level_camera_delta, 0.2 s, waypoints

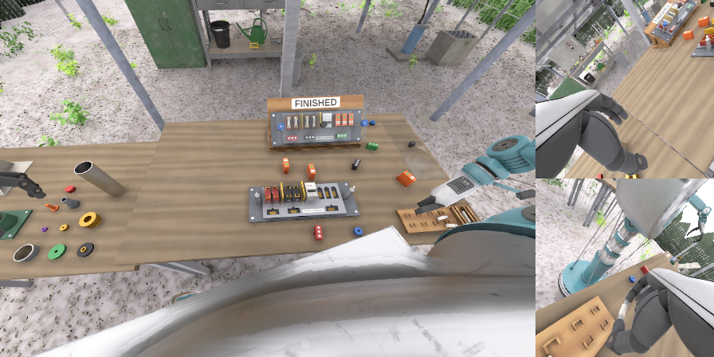R 477 509 219, -3 100 -1, -93 -3 -36, 20, tips 17 22 107, 17 70 108, 7 44 64. L -487 324 135, 0 100 1, -21 1 -98, 66, tips 15 -6 124, 21 -88 125, 4 -87 125. Base. Head -18 57. Camera 587, 0 84 55, 100 0 0

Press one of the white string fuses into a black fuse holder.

R384480526500456500485t500504499i501495499m500501500 L500500500500500500501t500500500i500500500m500500500 B500500500
